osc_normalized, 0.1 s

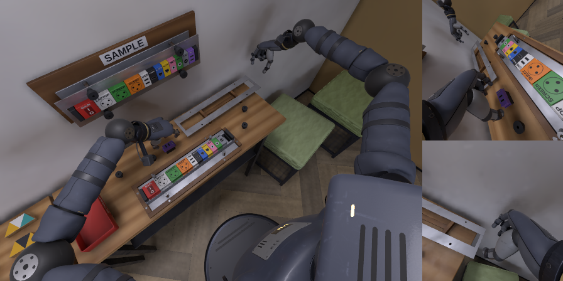R 673 -420 104, -3 26 -97, 99 11 0, 36, tips 15 11 124, 15 82 125, 6 43 74, -10 40 66, -22 39 59. L 571 92 73, 17 1 -98, -7 100 0, 44, tips 15 -6 124, 15 -87 125, 6 -44 74, -10 -41 66, -21 -39 60. Base. Camera 181 132 711, 41 -25 -88, -54 -84 -2

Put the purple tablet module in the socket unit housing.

[0.000, 0.000, 0.000, 0.000, 0.000, 0.000, 0.25, 0.000, 0.000, 0.000, 0.000, 0.000, 0.000, 0.000, 0.000, 0.000, 0.000, 0.000, 0.000, 0.000, 0.000, 0.000, -0.001, 0.002, -0.016, 0.000, 0.000, 0.000, 0.12, 0.004, -0.016, 0.000, 0.000, 0.022, 0.000, 0.000, 0.000, 0.000, 0.000, 0.000, 0.000, 0.000, 0.000, 0.000, 0.000, 0.000, 0.000]
